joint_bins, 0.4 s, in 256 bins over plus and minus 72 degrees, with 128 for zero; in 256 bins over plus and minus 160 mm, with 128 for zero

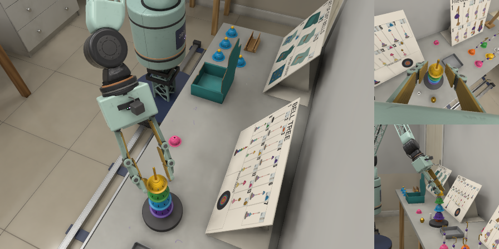R joints 71 40 95 59 23 96, 462 -901 247, 48 -38 -79, -62 -78 0, 62. Torso joints 94. Base. Camera 679 -1186 935, -24 55 -80, 92 39 -1

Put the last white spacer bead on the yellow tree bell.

131 123 143 155 126 96 90 128 128 128 128
